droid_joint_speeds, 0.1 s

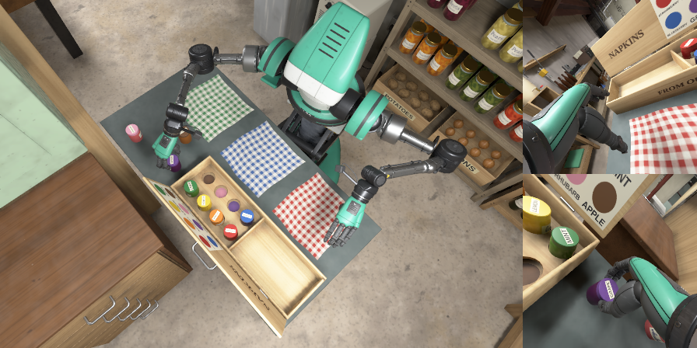R joints 92 62 -59 97 66 -75 31, 643 -308 64, 1 1 -100, 100 2 1, 41, tips 16 17 124, 24 73 125, 6 73 125, -10 40 62, -21 40 56. L joints 70 99 -31 133 67 -60 51, 522 328 155, 35 2 -94, -94 -7 -35, 96, tips 15 12 123, 21 -106 124, 4 -106 125, -13 -107 122, -28 -104 102. Torso joints 112. Base. Camera 902 237 1264, -33 -18 -93, -59 81 5

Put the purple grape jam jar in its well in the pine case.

[0.00, 0.00, 0.00, 0.00, 0.00, 0.00, 0.00, 0.72, 0.000, 0.000, 0.000, 0.000, 0.000, 0.000, 0.000, 0.000, 0.000, 0.000, 0.000, -0.012, 0.000, 0.000, 0.000, 0.00, 0.00, 0.00, 0.00, 0.00, 0.00, 0.00, 0.00, 0.000, 0.000, 0.000, 0.000, 0.000, 0.000, 0.000, 0.000, 0.000, 0.000, 0.000, 0.000, 0.000, 0.000, 0.000, 0.000, 0.000, 0.000, 0.00]
